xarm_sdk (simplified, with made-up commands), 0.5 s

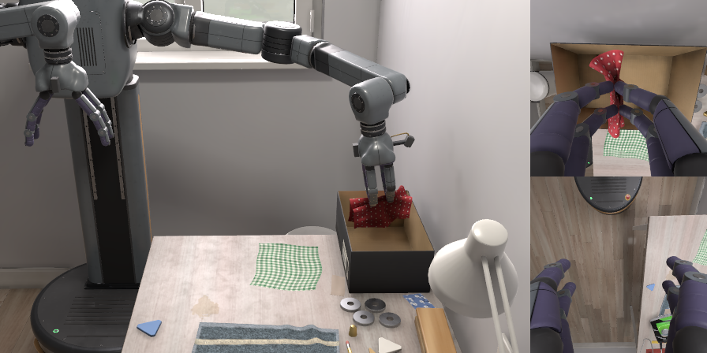R 529 75 1098, 0 0 -100, 0 100 0, 151, tips 22 -87 176, 22 87 176, -22 87 176, -22 -87 176. L 504 816 916, -2 17 -99, 100 0 -2, 0, tips 22 1 175, 22 -17 176, -22 -8 176, -22 9 176. Camera 1992 522 1687, -90 0 -43, 1 100 -1
right.set_servo_cartesian([529.3, 75.0, 1097.7, 180.0, 0.0, -180.0])
right.set_gripper_position(850)
right.move_thumb(22.1, -87.4, 176.0)
right.move_index(22.1, 87.2, 176.1)
right.move_middle(-22.1, 87.2, 176.1)
right.move_ring(-22.1, -87.2, 176.1)
left.set_servo_cartesian([503.8, 816.3, 916.5, -179.1, -9.6, 89.9])
left.set_gripper_position(0)
left.move_thumb(22.1, 1.4, 175.2)
left.move_index(22.1, -16.9, 175.6)
left.move_middle(-22.1, -8.4, 176.0)
left.move_ring(-22.1, 9.2, 176.1)

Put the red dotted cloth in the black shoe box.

right.set_servo_cartesian([529.2, 74.7, 1097.6, 180.0, 0.0, -180.0])
left.set_servo_cartesian([504.3, 816.3, 826.0, -179.2, -10.0, 89.9])
left.set_gripper_position(1)
left.move_thumb(22.1, -17.9, 163.8)
left.move_index(22.1, 13.8, 161.0)
left.move_middle(-22.1, 23.5, 158.4)
left.move_ring(-22.1, -22.2, 158.5)
